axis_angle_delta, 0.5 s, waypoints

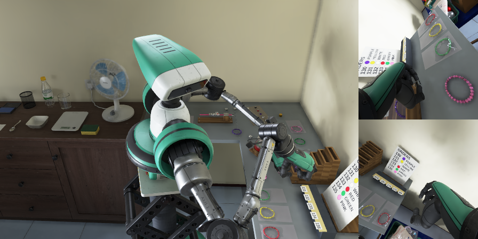R 389 -320 316, 1 1 -100, 97 -26 0, 17, tips 17 24 106, 17 69 108, 6 43 74, -10 40 66, -21 39 60. L 528 -24 43, 29 1 -96, -4 100 0, 5, tips 18 -32 107, 18 -60 108, 7 -43 68, -10 -40 61, -21 -40 54. Base. Camera -112 -980 1022, 15 83 -53, 98 -19 -3

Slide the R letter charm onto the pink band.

right position: 0.0 0.0 0.0; thumb: 0.0 0.0 0.0; index: 0.0 0.0 0.0; middle: 0.0 0.0 0.0; ring: 0.0 0.0 0.0; little: 0.0 0.0 0.0
left position: -6.3 9.7 4.5; rotation: 0.00 0.03 1.00 17.8; gripper: 0.0; thumb: 0.0 -0.2 -0.2; index: 0.1 0.4 -0.2; middle: 0.0 0.0 -0.3; ring: 0.0 -0.1 -0.2; little: 0.0 -0.1 -0.2
base: 0.0 0.0 0.0
